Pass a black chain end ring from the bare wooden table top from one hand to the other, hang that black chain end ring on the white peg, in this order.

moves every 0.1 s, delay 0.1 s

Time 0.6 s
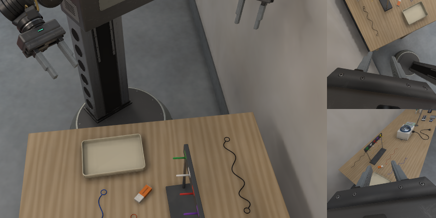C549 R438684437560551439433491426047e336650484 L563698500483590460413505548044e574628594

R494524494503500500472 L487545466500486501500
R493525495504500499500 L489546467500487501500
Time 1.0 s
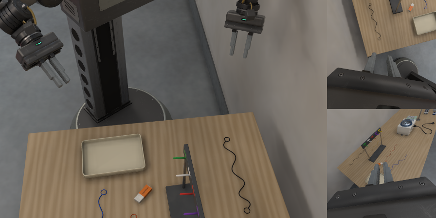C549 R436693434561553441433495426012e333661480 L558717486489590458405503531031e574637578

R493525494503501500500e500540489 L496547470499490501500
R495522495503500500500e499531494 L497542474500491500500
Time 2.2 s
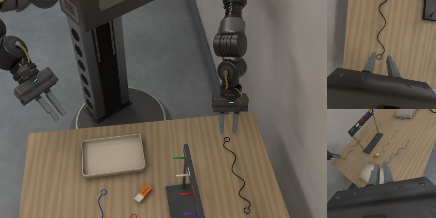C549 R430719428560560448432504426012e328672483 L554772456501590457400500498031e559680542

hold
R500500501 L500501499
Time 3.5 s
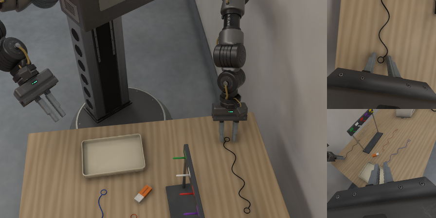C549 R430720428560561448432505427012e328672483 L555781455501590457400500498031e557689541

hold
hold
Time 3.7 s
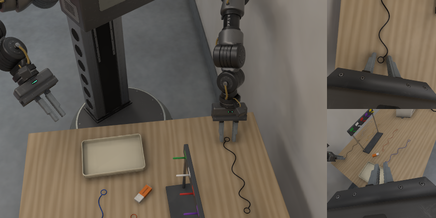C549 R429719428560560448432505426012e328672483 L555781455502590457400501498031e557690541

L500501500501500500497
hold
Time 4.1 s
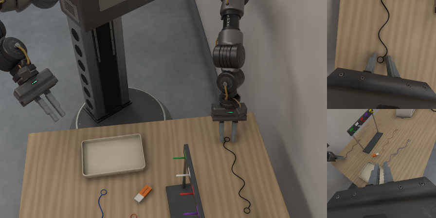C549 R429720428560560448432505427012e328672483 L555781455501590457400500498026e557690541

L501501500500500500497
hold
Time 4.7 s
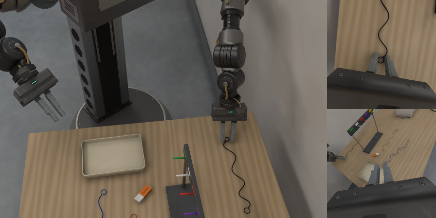C549 R429719428560560448432505427012e328672483 L555781455501590457400500498019e557690541

hold
R504499501501500500500 L500492500501497502500
R509497502502500499500 L500482501501495504500
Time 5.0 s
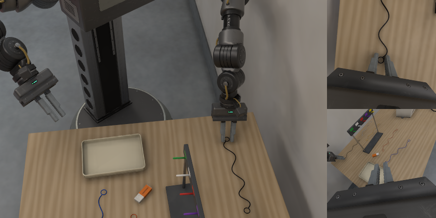C549 R429719428560561448432505427012e328672483 L555781455501590457400500498019e557690541

R514496504504500499500 L497471500502492508500
R518494506505500500500 L493467500503489511500
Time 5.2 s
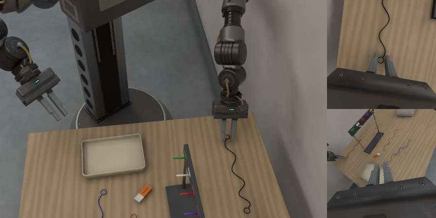C549 R432719429561561449432507427012e329674481 L555777455500591458400496493019e558688541

R523493507506501500500 L489467499504487514500
R527492507507501500500e544551452 L487471499504486515500
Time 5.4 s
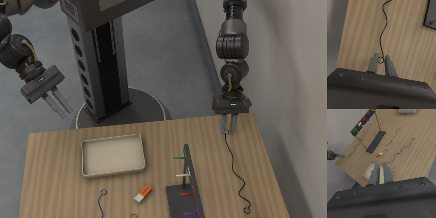C549 R436717430561563452433509427012e332679477 L553769455495591460402488485019e558684542

R529492507508501500500e549537455 L487474498505486514500
R532489508508501500500e548514461 L486474498505486514500
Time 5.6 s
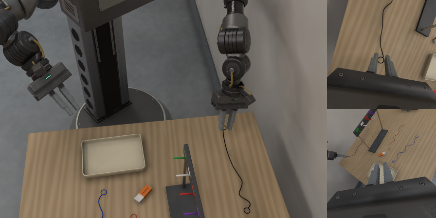C549 R441716432561565455432514428012e340689468 L550764455489592461406478475019e558682542

R532489510507501500500e540492470 L485474498504485515500
R531488510507501500500e533480477 L485474499504485515500
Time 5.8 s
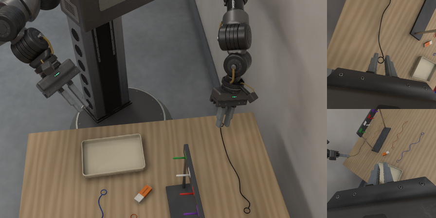C549 R447714433561567458432518429012e350693460 L547759454484592463411470464019e557680541

R530489510507500500500e530476482 L486473499504486514500e499495500
R530490510508500500500e530478484 L485474498504486514500e498493500
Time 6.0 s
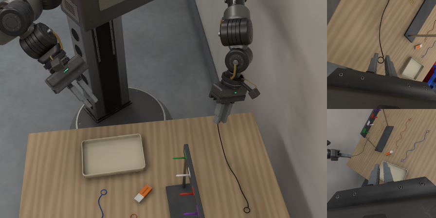C549 R454712436561569461431521431012e357689455 L544753454478591464419463454019e557679541

R530490509508500500500e529479486 L485474498504486515500
R531489509508500499500e529478489 L485473497504486515500
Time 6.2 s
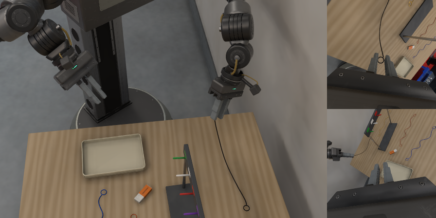C549 R460710437561571465431525432012e363685452 L541748453473589463428456446019e557678542

R531490510508501499500e527478491 L485474498504486515500
R531490511508501499500e527477493 L484475498504486514500
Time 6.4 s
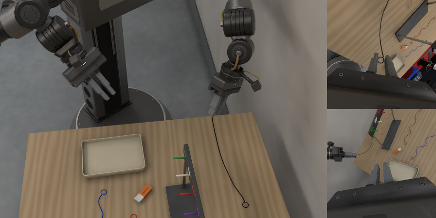C549 R466708439561573469431529434012e369680450 L538743453468587463439451438019e557676542

R531489510508500500500e526476494 L483476498504486514500
R531489509507500500500e525474496 L482477496504486515500
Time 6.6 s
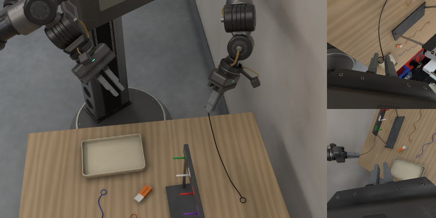C549 R472706441561574473431533436012e374676448 L535738452463585462451447431019e557675542

R530490509507500499500e523474499 L480481496504486515500
R531490510508501499500e522474500 L478481496504486515500
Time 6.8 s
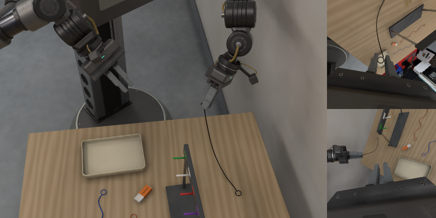C549 R478704443561576476431536438012e379671447 L531733451458582460464445425019e558675542

R531491509508501499500e523475501 L478482497504486514500
R531492509507500499500e525480501 L478482496504486514500
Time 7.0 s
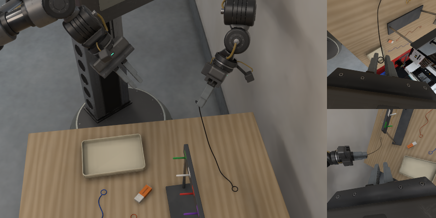C549 R485702445561577481431540440012e384665447 L527730451454578458477444421019e559676543

R531495508506500499500 L478482495504486514500
R529498506506500499500 L479482495504486515500
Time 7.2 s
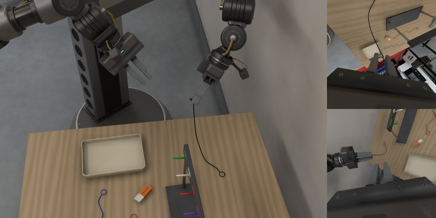C549 R491700447561577484431543442012e389661448 L522726450451575455491445417019e559677543

R524505503504500500500 L478481495504486515500
R518510500502500500500 L479482495504486515500
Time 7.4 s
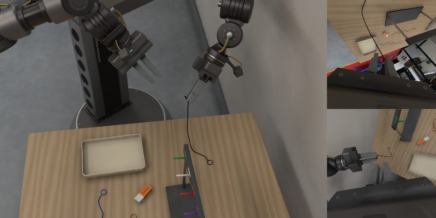C549 R497700448562578487431546444012e395660447 L518722449448571452505447416019e560679543

R512512499 L479482496504486514500
R508511498 L480482496504486513500
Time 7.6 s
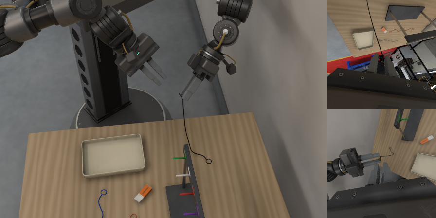C549 R500703448561578488431546445012e398660447 L514719448446567449519450415019e561681544

R506509499 L484486497503489511500
R505506499 L489490497502493508500
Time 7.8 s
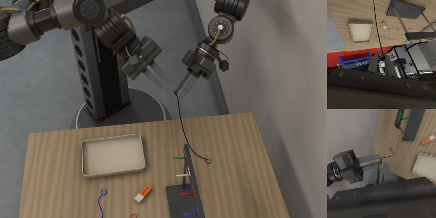C549 R502705447561578488431546445012e400662446 L510715447445564445531455416019e561683544

R504504500 L495495499
L497498500500499502500
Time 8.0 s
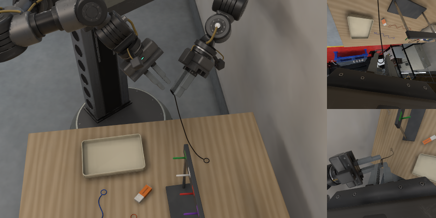C549 R502706447561578488431546445012e401662446 L508713446445562444537458417019e561685544

hold
hold
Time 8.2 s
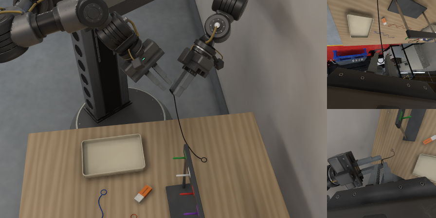C549 R503706447561578488431546445012e401663446 L508713446444561444538458417019e561685543

hold
hold
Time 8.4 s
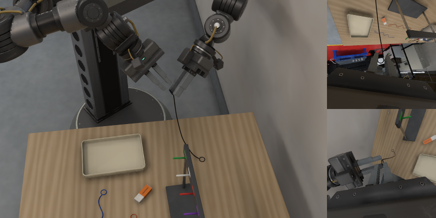C549 R503706447562578488431546445012e401663446 L508713446444561444538458417019e561685544

hold
R500500500
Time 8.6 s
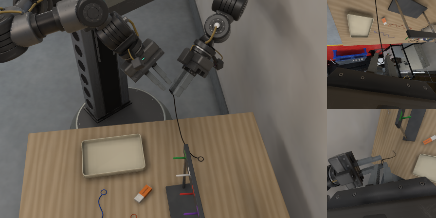C549 R503706447562578488431546445012e401663446 L508713446444561444537458417019e561685544

hold
hold
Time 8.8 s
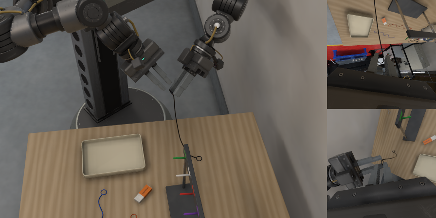C549 R503706447562578488431546445012e401663446 L508713446444561444537458417019e561685544

hold
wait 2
R503504500
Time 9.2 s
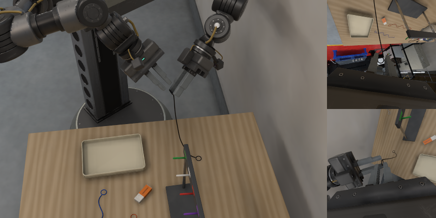C549 R503706447562578488431546445012e401663446 L508713446444561444537458417019e561685544

R505508500
R507510499
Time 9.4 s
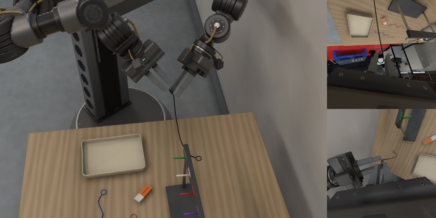C549 R503707447562578488431546445012e402663446 L508713446444561444537458417019e561685544

R507509499
R505506500
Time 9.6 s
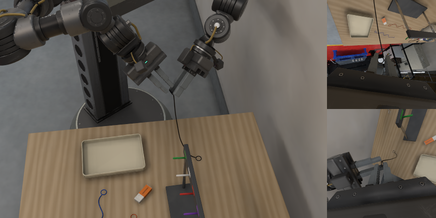C549 R505709447561578488431546445012e403664445 L508713446444561444537458417019e561685544

hold
L500499500
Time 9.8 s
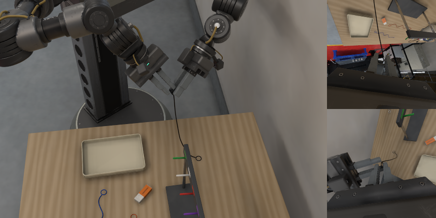C549 R506711447561578488431546445012e404665445 L508713446444561444537458417019e561685544

hold
hold
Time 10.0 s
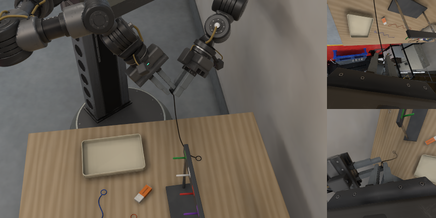C549 R506711447561578488431546445012e404665445 L508713446444561444537458417019e561685544

R500500500500500500497
hold
hold
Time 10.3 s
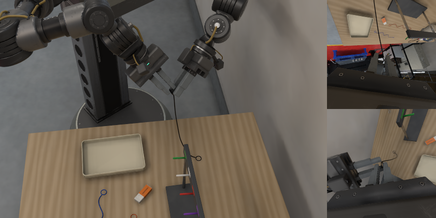C549 R506711447561578488431546445012e404665445 L508713446444561444537458417019e561685543

R500500500500500500497
hold
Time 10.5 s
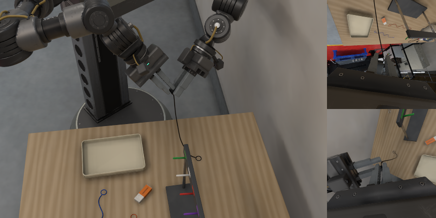C549 R506711447561578488431546445003e404665445 L508713446444561444537458417019e561685543

R500500500500500500497
hold
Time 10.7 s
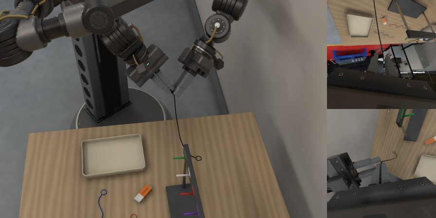C549 R506711447561578488430546445002e404665445 L508713446444561444537458417019e561685544

hold
R500499501500500500506
hold
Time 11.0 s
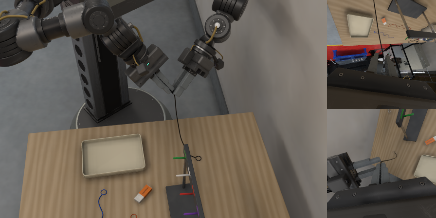C549 R505711447561578488430546445002e404665445 L508713446444561444537458417019e561685544

hold
hold
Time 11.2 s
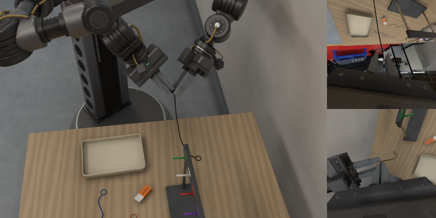C549 R505711447561578488430546445002e404665445 L508713446444561444537458417019e561685544

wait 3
L500500500500500500531
hold
